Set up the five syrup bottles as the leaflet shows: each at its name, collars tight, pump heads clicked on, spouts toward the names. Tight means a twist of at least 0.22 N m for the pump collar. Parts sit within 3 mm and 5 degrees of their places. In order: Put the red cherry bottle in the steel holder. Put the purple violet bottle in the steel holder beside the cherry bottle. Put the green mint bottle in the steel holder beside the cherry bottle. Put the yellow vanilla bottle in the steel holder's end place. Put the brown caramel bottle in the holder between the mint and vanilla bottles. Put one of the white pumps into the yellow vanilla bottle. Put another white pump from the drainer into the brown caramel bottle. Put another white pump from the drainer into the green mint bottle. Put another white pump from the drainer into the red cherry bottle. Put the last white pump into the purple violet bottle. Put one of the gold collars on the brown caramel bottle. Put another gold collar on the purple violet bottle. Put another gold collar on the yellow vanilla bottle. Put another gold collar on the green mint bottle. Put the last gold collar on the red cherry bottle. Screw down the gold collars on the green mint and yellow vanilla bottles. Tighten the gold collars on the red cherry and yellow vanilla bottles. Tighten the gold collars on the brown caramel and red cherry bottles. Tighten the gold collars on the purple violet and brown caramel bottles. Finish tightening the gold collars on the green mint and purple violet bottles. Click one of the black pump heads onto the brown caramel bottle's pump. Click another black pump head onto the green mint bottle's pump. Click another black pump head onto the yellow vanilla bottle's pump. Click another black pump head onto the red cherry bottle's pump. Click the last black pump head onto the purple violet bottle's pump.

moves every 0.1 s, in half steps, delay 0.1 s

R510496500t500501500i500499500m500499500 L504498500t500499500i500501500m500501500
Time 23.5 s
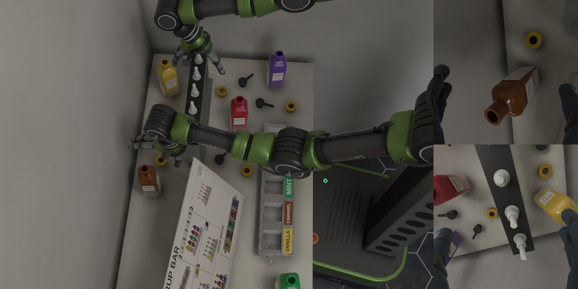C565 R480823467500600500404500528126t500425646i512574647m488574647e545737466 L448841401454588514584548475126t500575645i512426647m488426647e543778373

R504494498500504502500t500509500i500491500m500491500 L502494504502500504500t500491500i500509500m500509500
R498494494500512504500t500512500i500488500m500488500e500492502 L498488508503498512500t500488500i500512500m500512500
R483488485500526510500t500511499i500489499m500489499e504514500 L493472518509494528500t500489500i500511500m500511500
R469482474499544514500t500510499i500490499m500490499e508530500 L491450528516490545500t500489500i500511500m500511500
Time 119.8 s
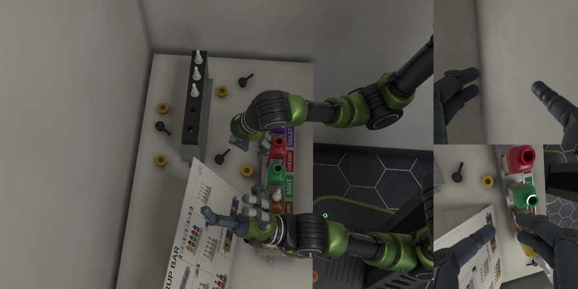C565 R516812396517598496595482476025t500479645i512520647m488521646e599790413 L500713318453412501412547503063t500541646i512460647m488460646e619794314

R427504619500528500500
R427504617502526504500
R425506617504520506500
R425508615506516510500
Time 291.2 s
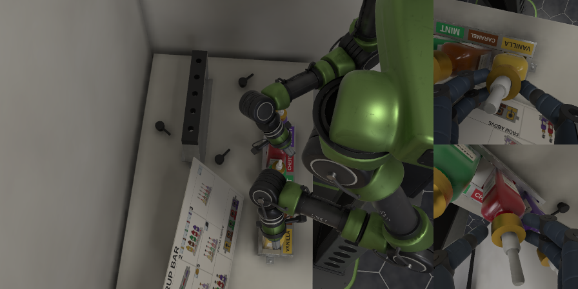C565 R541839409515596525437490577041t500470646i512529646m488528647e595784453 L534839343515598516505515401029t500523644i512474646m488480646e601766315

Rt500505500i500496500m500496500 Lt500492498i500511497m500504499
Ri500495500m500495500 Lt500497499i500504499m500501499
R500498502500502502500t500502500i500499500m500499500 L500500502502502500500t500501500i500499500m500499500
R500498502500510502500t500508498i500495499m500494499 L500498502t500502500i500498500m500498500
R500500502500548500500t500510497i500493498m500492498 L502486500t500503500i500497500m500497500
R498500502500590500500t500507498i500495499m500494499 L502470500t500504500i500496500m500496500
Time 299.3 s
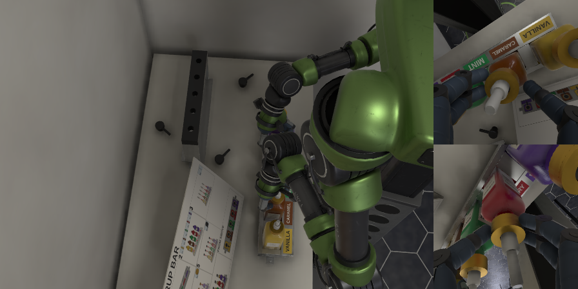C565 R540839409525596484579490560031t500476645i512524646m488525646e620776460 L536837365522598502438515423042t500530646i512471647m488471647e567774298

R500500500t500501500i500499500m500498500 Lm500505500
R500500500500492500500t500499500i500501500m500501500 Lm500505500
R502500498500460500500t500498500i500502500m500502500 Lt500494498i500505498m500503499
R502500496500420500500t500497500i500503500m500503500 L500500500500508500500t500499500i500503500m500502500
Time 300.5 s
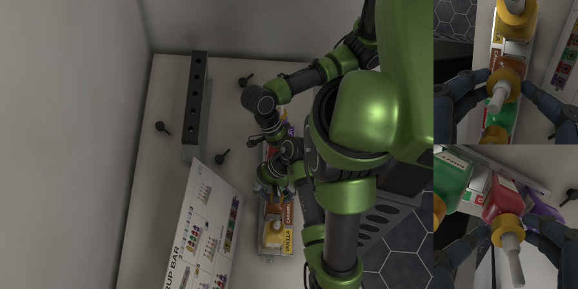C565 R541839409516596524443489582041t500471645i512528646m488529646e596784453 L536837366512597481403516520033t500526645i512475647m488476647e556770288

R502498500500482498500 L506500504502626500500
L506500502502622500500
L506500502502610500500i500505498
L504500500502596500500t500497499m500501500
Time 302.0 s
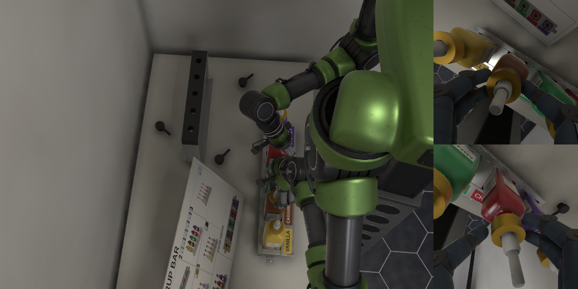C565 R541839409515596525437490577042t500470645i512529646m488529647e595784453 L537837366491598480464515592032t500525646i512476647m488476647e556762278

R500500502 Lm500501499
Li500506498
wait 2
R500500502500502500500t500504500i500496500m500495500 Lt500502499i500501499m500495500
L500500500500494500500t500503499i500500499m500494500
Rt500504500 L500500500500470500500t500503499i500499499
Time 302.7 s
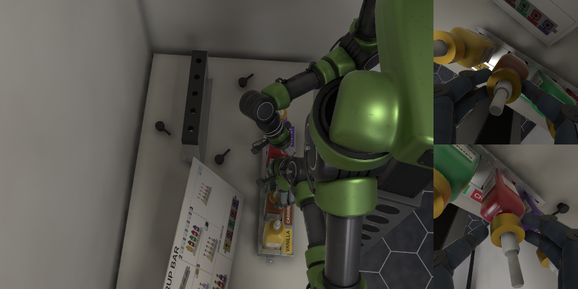C565 R540839409515596525437490577038t500472645i512527646m488527647e595784453 L537837366491598480464515592035t500526645i512475646m488474646e556762278

R502500500500508500500t500503500i500498500 L498498500500440500500t500503499i500498499m500498500
R500500502500546500500t500512496i500491498m500490497 L498498502500410500500t500502500i500497500
R498500502500590500500t500513496i500491498m500489497 L496498502500392500500i500497501
R496500504500624500500t500509497i500494498m500491497 L496500502500382500500t500501501
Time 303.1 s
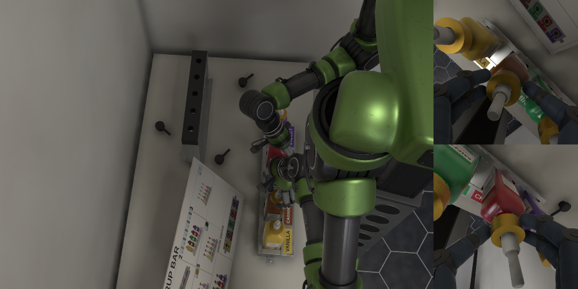C565 R540839409518596523448489585031t500476644i512523646m488525646e597784453 L536837366499598478435516574040t500530645i512473646m488471646e553765282

R498500506500638500500m500491498 L496500500498378500500i500498501
R498500506500642502500t500511497i500492498m500489497 L496500498498374502500
R500500506500642502500t500512497i500491498m500488497 L498498498498374502500
R500500506500636502500t500513496m500487497 L498498496498374502500
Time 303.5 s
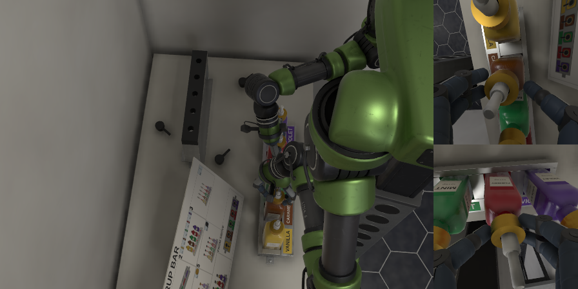C565 R540839409530595504524489596030t500476644i512523646m488524646e610780456 L536838366514598483402516513042t500530645i512471647m488471646e558770289

R500500504500624502500t500514496i500490498 L500498496498374500500
R500500502500586502500t500512497i500491498 L500500494498374500500
Rt500510497i500492498m500488497 L500500496498382500500
R500500500500514502500t500508498i500493499m500491498 L500500496498416500500
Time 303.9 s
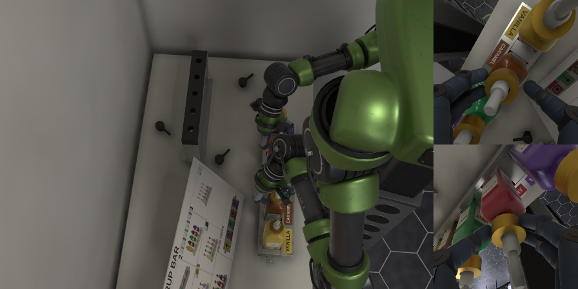C565 R540839409526595484578489562030t500477645i512523646m488525647e620776460 L536837365522598496419516444042t500530645i512471647m488471646e565773296

Rt500506498i500494499m500492498
Rt500505499i500495499m500493498 L498500500500486500500
R500500498t500504499i500496499m500494498
Rm500493498 L500500500
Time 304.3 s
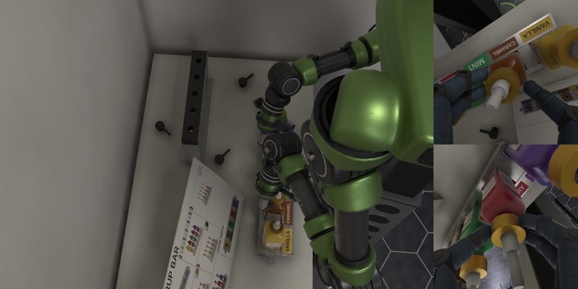C565 R540839410525596484580490560031t500476645i512524646m488525647e620776460 L536837365522598502438515423042t500530645i512471647m488471646e567774298

hold
Rt500502500i500498500m500497500 Lt500495500i500505500m500504500
Rt500501500i500500501m500500501
R500500498500478500500t500499500i500502500m500502500 Lm500504500
R500500498500440500500t500497500i500503500m500502500 L500500500500502500500t500498499i500503499m500501500
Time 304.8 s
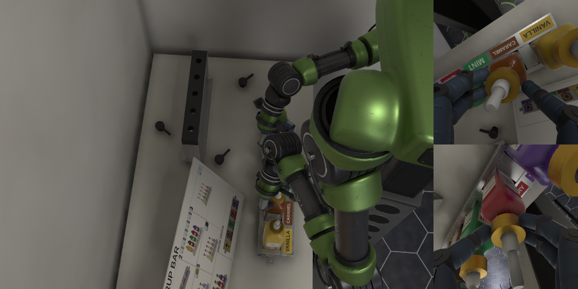C565 R540839409525596484579490560033t500475645i512525647m488526647e620776460 L536837365522598502438515423035t500526645i512473647m488474646e567774298

R500502496500400500500t500496500i500503500m500503500 L500500500500524500500t500491497i500508497m500506498
R500500494500374500500i500502500m500502500 L498500502500562500500t500491497i500509497m500506498
R500500494500362500500 L498500504500598500500i500508498
R502498494500356500500t500499500i500501500 L500500504500618500500t500491497i500509498m500506499
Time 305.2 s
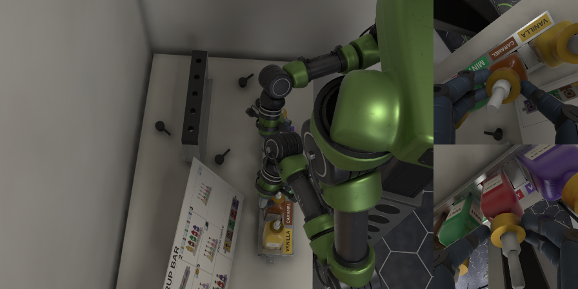C565 R540840409529596500536489593039t500472645i512528647m488529647e609781456 L536838365522598498424516437031t500524644i512475646m488476646e564773296

R504498496500356498500t500499500i500501500 L502500506500624500500t500489496i500510497m500507498
R506498496500358498500t500499500 L502500504500626500500t500488496i500512497m500509498
R506498496500384496500 L504500504500628500500t500486495i500514496m500511497
R504498498500426496500 L504498504502628500500t500485495i500515496m500512497
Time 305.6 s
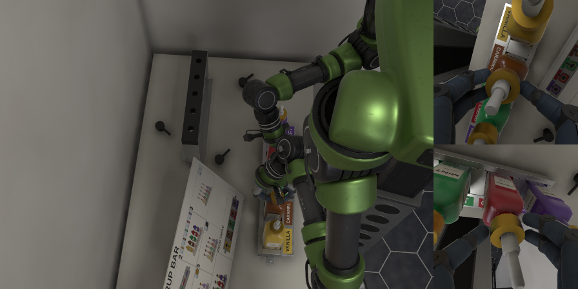C565 R540839409519596521456489589041t500471645i512528647m488529647e597784454 L536838366515597483401516502030t500523644i512475646m488476646e557770289

L506500502502626500500t500484495i500516496m500513497
L506500502502622500500
L506500502502616500500
L506500502502604500500t500485496i500515496m500511497
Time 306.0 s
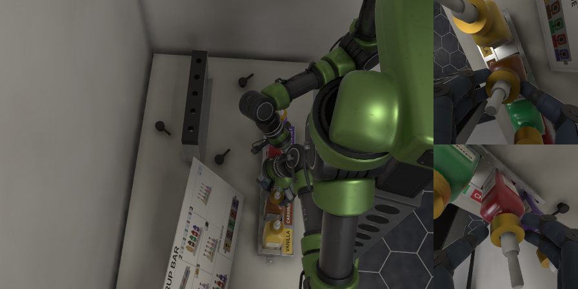C565 R540839409515596525437490577041t500470645i512528647m488529647e595784453 L536838366500597477428516568030t500523644i512475646m488477646e553765282

L504500500502580500500t500487496i500513496m500510497
L502500500502548500500t500488496m500509497
Lt500489497i500511497m500508498
Lt500490497m500507498
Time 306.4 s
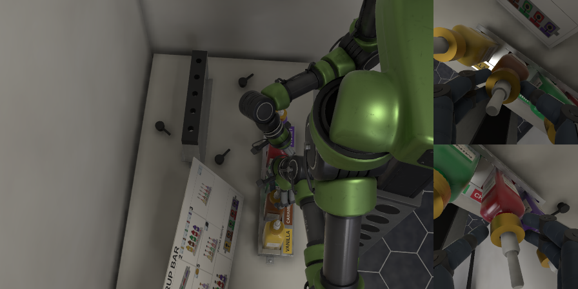C565 R541839409515595525437490577041t500470645i512528647m488529647e595784453 L536838366490597480464515592030t500523644i512475646m488477646e556762278

Lt500491497i500510497
hold
Rt500504500i500496500m500495499 Lt500493498i500507498m500505499
Ri500495500m500494499 L502500500t500498500i500502500m500502500
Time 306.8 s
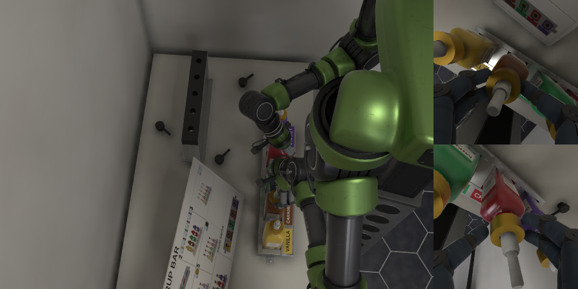C565 R541839409515595525437490577040t500471645i512528647m488528647e595784453 L536838366490598480464515592031t500524644i512475646m488476646e556762278

Rt500504500i500495500m500494500 L502500500500494500500t500501500i500499500m500499500
R500500500500502502500t500500501i500499500m500499500 L500500500500470500500t500502500i500498500m500498500
Rt500510497i500493498m500492498 L498500500500440500500t500502500i500497500m500497500
Rt500519493i500486495m500486495 L496500500500410500500t500502500
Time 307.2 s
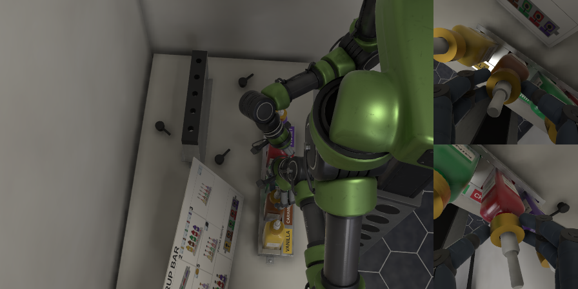C565 R540839409515596525438489578033t500475645i512524647m488525647e595784453 L536838366494598479452515586035t500526645i512473647m488474646e554763279

R500500502498510500500t500521491i500484494m500483494 L496500502500392500500m500498500
R500500502498546500500t500518493i500486495m500484495 L496498502500382500500
R498500504500590500500t500517494i500486496 L496498500500378500500
R496500504500624500500 L496498498498374500500
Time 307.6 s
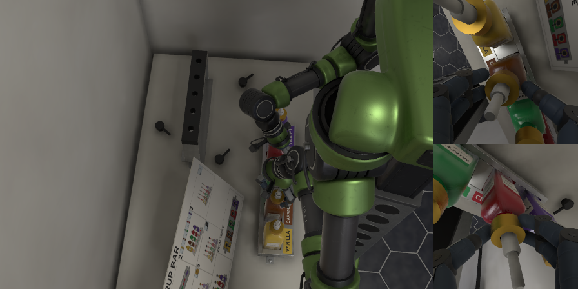C565 R540839409520596521456490589029t500477644i512522646m488524646e597783453 L536838366508598480410516540038t500528645i512472647m488472646e555768285

R496498504500638500500t500518494m500484495 L498500498498372500500
R498498506500642500500t500520492i500484495m500482494 L498500498498372500500m500501500
R498498506500642502500t500523491i500482494m500480493 L500500498498374500500
R500498506500636502500i500481494m500479493 L500500496498376500500
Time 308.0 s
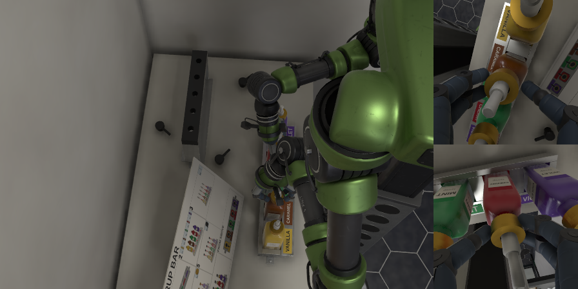C565 R540840409530595500534489593029t500477644i512522646m488524646e610780456 L536838366520598491407516468039t500528645i512472647m488472646e562772293

R500498504500624502500 L500498496498382500500
R500498502500586502500i500482494 L500498496498416500500
R502498498498548502500t500522491i500485495 L500498498498454500500
Rt500520492i500489496
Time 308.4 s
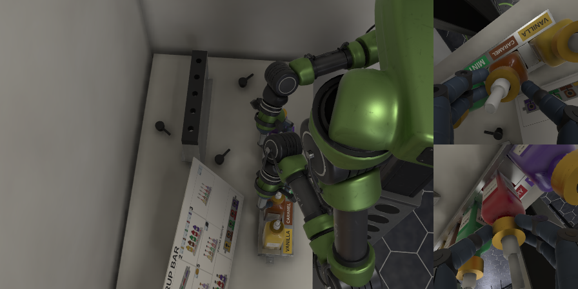C565 R539839411525596484578490562027t500478644i512519645m488526647e619776459 L536838366522598502437516424038t500528645i512472647m488472646e567774298

Rt500518493i500491497m500478493 Lt500501500
Rt500517494m500479493 Li500499500m500499500
Ri500492497 Lt500502501
Rt500516495i500492498
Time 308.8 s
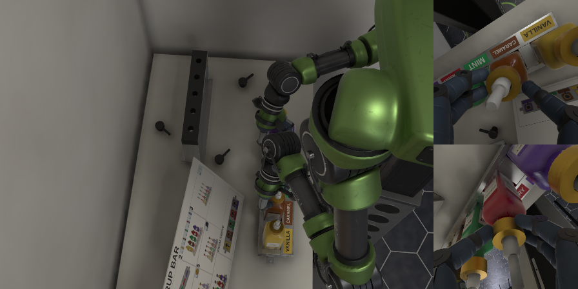C565 R539839411524596484579490561028t500478644i512519645m488526647e620776459 L536838366522597502438516423041t500530645i512471647m488472646e567774298

L502500496
L504500492
hold
Rt500515495i500493498m500480494
Rt500514495i500494498
hold
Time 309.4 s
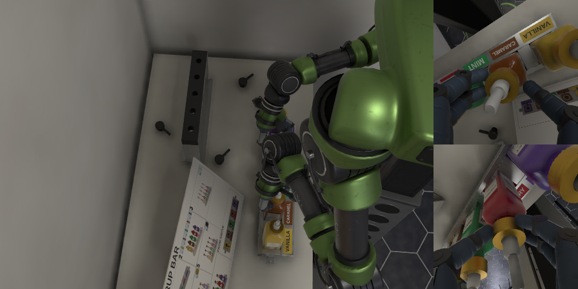C565 R539839410524596484579491560028t500478644i512519645m488527647e620776459 L536838365522597502438516423041t500530646i512471647m488471646e567773298

Rt500513496
hold
R506500490500494498500 Lt500495500i500505500m500504501
R506500490502474498500
R505500488502462498500 L502500496500502500500t500499500i500501500m500501500
R504500490500468498500 Lt500496499i500504499m500503499
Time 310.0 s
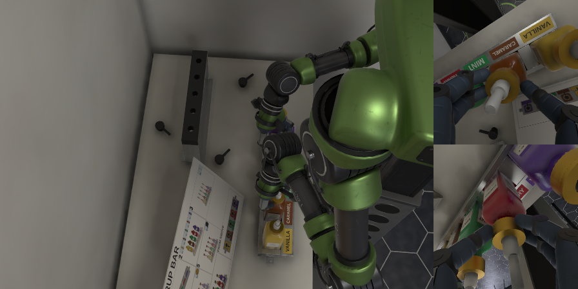C565 R539839410526596487572490569028t500478644i512519645m488526647e618777459 L536838365522597502438516423035t500526646i512474647m488474647e567774298

Ri500495499m500481494 L500502496500518500500t500491497i500508498m500507498
R504502498500494500500t500512496i500496499m500483494 L500502500500554500500t500487495i500511497m500510497
L500500504500590500500
Ri500495499m500482494 L500500506500614500500t500488496i500512497m500511497
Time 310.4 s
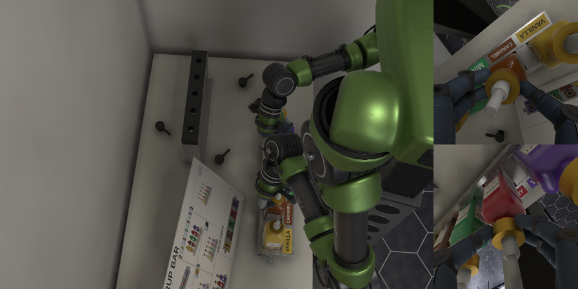C565 R540839409527596489567490574028t500478644i512519645m488526646e617777458 L536838365522597496421516441031t500523644i512475646m488475646e565773296

Rt500513496 L500500506500624502500m500512497
Rm500481494 L502500504502628502500t500487496i500513497
L504500502502628500500
L504500502502628500500
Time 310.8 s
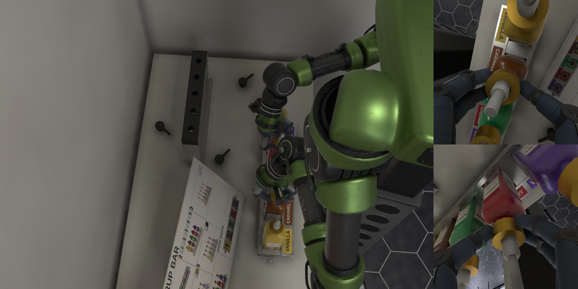C565 R540839409526596489567490574028t500478644i512519646m488526646e617777458 L536838366514597483402516508030t500523644i512476646m488476646e557770289

L506500502500626500500
L506500502502624500500t500489497i500511497m500510498
L506500502502618500500
L506500500502608500500i500510497
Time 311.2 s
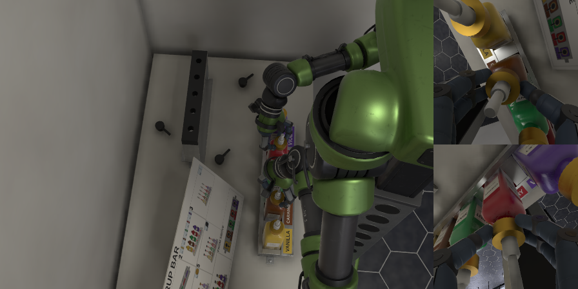C565 R539839409527596489567490574028t500478644i512519646m488526646e617777458 L536838366499597477432516571030t500523644i512476646m488476646e552765281

L504500500502586500500t500490497m500509497
L502500498502554500500t500491498i500509498m500508498
L502500500
hold
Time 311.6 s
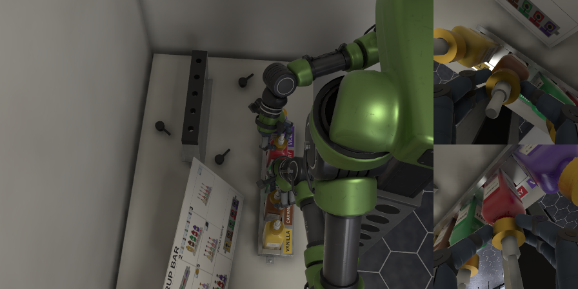C565 R540839409526596489567490574028t500478644i512519646m488526646e617777458 L537838366490598480464515592031t500524645i512476647m488476646e555761277

Lt500491498i500508498m500507498
Lt500492498i500507498
Rt500511496i500496499m500484495 Lt500493499i500506499m500505499
Rt500504499i500498500m500493499 Lt500497499i500502499m500502499
R502502500500500498500t500499500i500501500m500501500 L500500498500498500500t500501500i500499500m500499500
Rt500498500i500502500m500502500 L500500498500476500500t500502500i500498500m500498500
R502500500500502500500t500497500i500503500m500503500 L498500498498446498500t500503500i500497500m500497500
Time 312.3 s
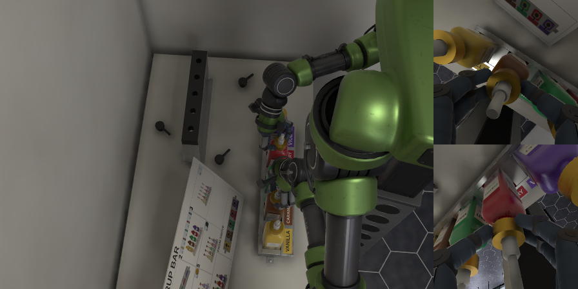C565 R540839409527596489567490573030t500476645i512520646m488527647e617777458 L537838366491598480463515592033t500525645i512475647m488475646e555761277

R502492500500500500500t500496500i500504500m500503500 L496500500500416498500i500497500m500497500
R502478500t500494501i500511501m500505500 L496500500500398500500m500498500
R502452500500498500500t500494501i500512501m500503500 L496500500500386502500t500501500
R500426500500498500500i500510501m500501500 L496498500498378502500
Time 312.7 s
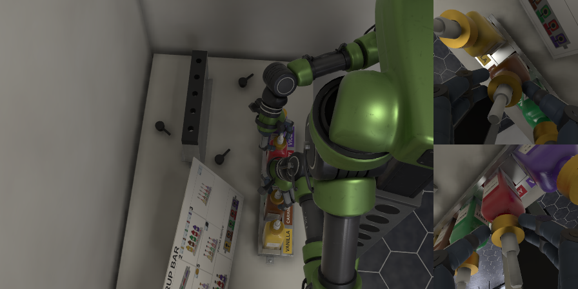C565 R540837409527596489567490573041t500471645i512528646m488531647e617777458 L536838365502598479426516565039t500528645i512472647m488472646e553766282

R498400506500488500500i500503500 L496498500498374500500i500499500
R497386512500476500500i500499500 L496498498498372500500t500501500
R495392530500460500500t500499500 L498500496498374500500m500499500
R494408546502446500500 L498500496498374500500
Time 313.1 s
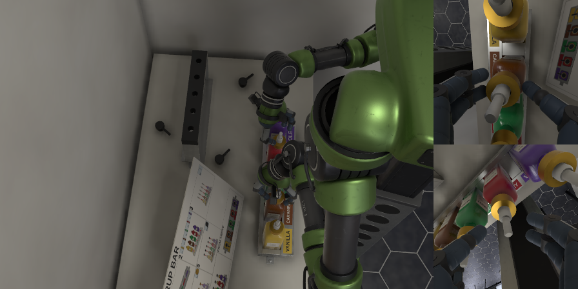C565 R540821410527596491561490579047t500468645i512533647m488532647e615778456 L536838365516598485401516499040t500529645i512471647m488472646e559771290

R497440564500444504500 L500500496498374500500
R503472576497446512500 L500500496498376500500
R511504579497454518500 L500500496498408502500
R517524573499460522500 L500500498498448502500
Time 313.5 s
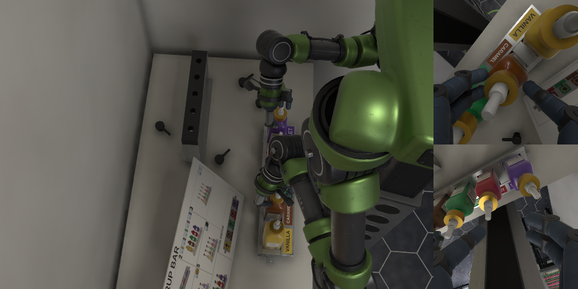C565 R539811421525597498535493593047t500467645i512532647m488532647e615779449 L536838365522597499427516433041t500529645i512471647m488471646e567773297

R518546555501456514500
R515564535506448500500
R507574516509446486500
R504578506511450478500
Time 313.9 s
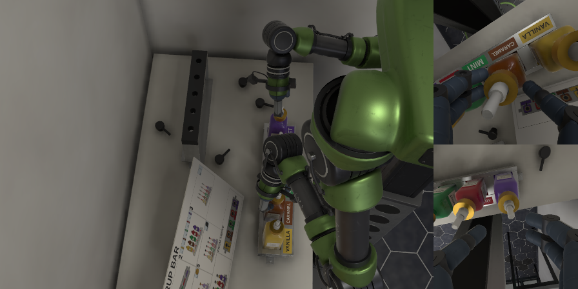C565 R542819430518598505509494599047t500467645i512532647m488532647e617779446 L536838365521598502438515423042t500529645i512471647m488470646e567773298

R500578502509452480500
R500578500505450488500
R502564500502456494500
R504546500500466500500 Lm500502500
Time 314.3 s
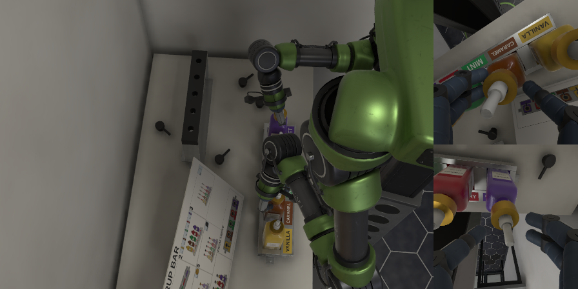C565 R542833431525596515479490597047t500467645i512532647m488532647e610781448 L536838365522598502437515424042t500529645i512471647m488470646e567773298

R504526500500480500500
hold
hold
Lm500502500
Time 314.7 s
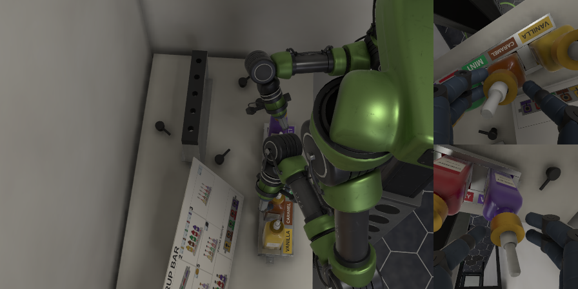C565 R542837431523596518468490594047t500467645i512532647m488532647e609781449 L536838365522598502437515424042t500529645i512471647m488470647e567773298

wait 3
R500500500
L500500502
L500500504m500503500
hold
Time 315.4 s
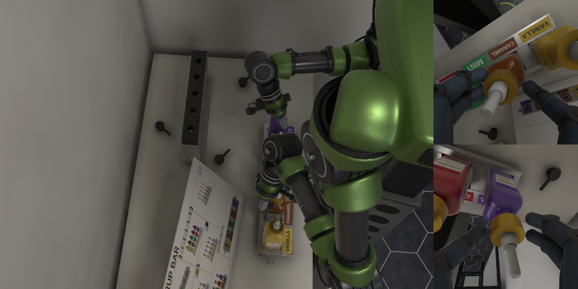C565 R542837431523596518468490594047t500467645i512532647m488532647e609781449 L536838365522598502437515424041t500529645i512471647m488471647e567774298

hold
hold
Rt500503500i500497500m500497500 Lt500499501i500503500m500502500
Rt500505500i500495500m500495500 Lt500496501i500505500m500501500
Rt500505500i500495500m500495500 Li500505500
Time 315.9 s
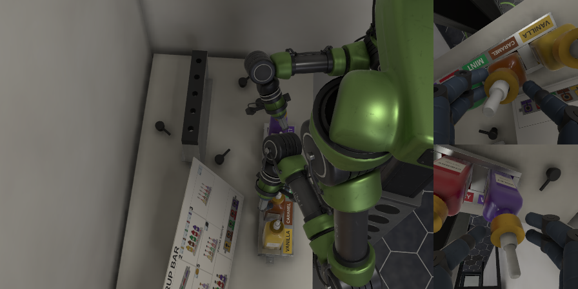C565 R542837431523596518468490594045t500469646i512530647m488530647e609781449 L536838365522598502437515424039t500529645i512472647m488473647e567774298

R500500500500502500500t500505500i500495500m500495500 L500498500500508500500t500493498i500505499m500507499
Rt500504499i500497499m500496499 L500500502500542500500t500485494i500512496m500514496
R500500500500508500500t500514496i500489497m500489497 L500500504500580500500t500484493i500514495m500515495
R500500500500540500500t500521492i500484495m500484495 L500500504500610500500t500492497i500508497m500508497
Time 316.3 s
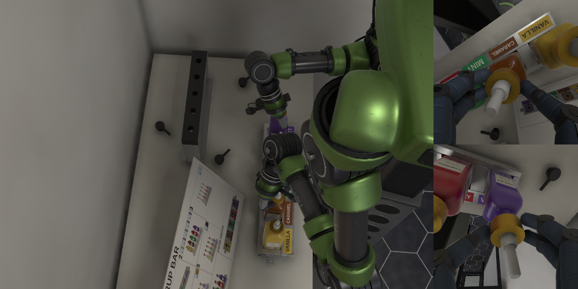C565 R542837431523596518469490594034t500474645i512525646m488525647e609781449 L536838365522598499429515432031t500523644i512475646m488476646e565773297

R498500502500576500500t500518493i500487496 L500498504500622500500t500498499i500504499m500504499
R498498504500606500500t500516495i500488497 L502498504500626500500t500494498i500506498m500507498
R498498506500616502500t500514495m500486496 L504498504500628500500t500487496i500511497m500511497
R500498504500620502500t500514496i500489497 L504498504502628500500t500483494i500514496m500514496
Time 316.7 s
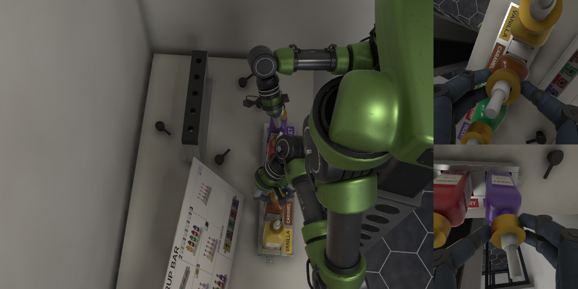C565 R542838431529595507511490599030t500476644i512523646m488525646e615779445 L536838366516597485401516493031t500524644i512475646m488476646e557771290

R500498504502620502500t500513496i500490497m500487496 L504498504502626500500m500514496
R500498504502620500500m500487497 L506498504502624500500t500482494i500515496m500516496
R502500504500620500500t500512497i500491498m500488497 L506498502502620500500t500483495
R502500504500614502500 L506498500502610498500t500484495m500515496
